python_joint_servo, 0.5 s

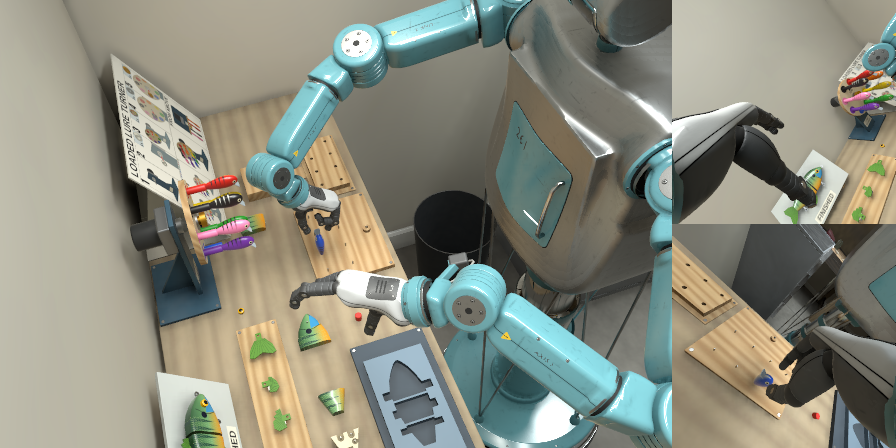R joints 83 16 -106 53 -70 92 35, 480 -178 104, 15 0 -99, -99 1 -15, 17, tips 16 24 124, 15 69 126, 7 43 74. L joints 58 58 -46 119 51 -48 29, 535 186 362, 45 -25 -86, -74 43 -51, 96, tips 15 12 123, 21 -106 124, 4 -106 125. Torso joints 430. Base. Camera 622 674 1182, -13 -61 -78, -95 30 -8
right.servo_j([1.440, 0.282, -1.843, 0.917, -1.220, 1.612, 0.614])
right.gripper.move(0.017)
right.move_thumb(0.016, 0.024, 0.124)
right.move_index(0.015, 0.069, 0.126)
right.move_middle(0.007, 0.043, 0.074)
left.servo_j([1.017, 1.011, -0.808, 2.079, 0.892, -0.830, 0.507])
left.gripper.move(0.096)
left.move_thumb(0.015, 0.012, 0.123)
left.move_index(0.021, -0.106, 0.124)
left.move_middle(0.004, -0.106, 0.125)
torso.move(0.430)
base.move(0.000, 0.000, 0.000)

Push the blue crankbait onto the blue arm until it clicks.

right.servo_j([1.384, 0.230, -1.855, 0.812, -1.238, 1.595, 0.551])
right.move_thumb(0.015, 0.024, 0.124)
